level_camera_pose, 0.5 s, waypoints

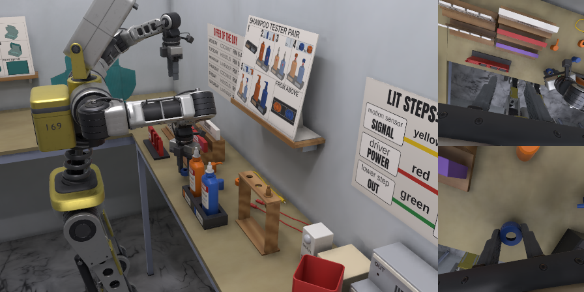R -129 755 1452, 0 100 0, 82 0 -58, 34. L -182 441 1668, 0 100 0, 41 0 -91, 48. Base. Camera 793, 0 41 91, 100 0 0
R468689613500600500582500442034 L455610667500600500541500409048 B500500500

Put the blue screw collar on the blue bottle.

R469657608500600500596500529022
